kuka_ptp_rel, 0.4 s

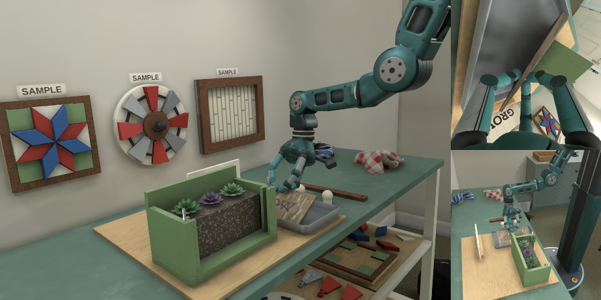R joints 8 16 65 6 -82 -95, 468 63 73, 4 72 -70, 4 70 72, 9, tips 0 -18 154, 8 5 150, -9 5 149. Torso joints 840. Base. Camera -13 751 361, 68 -70 -21, -72 -69 -7

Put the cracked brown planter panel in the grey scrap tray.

PTP_REL {A1 -4.96, A2 -0.26, A3 0.73, A4 -7.74, A5 -0.12, A6 6.00}
GRIP(46.7)
SET_thumb({thumb_x 0.0, thumb_y -18.3, thumb_z -1.9})
SET_index({index_x 16.5, index_y 9.8, index_z 2.3})
SET_middle({middle_x -17.1, middle_y 9.9, middle_z 3.4})
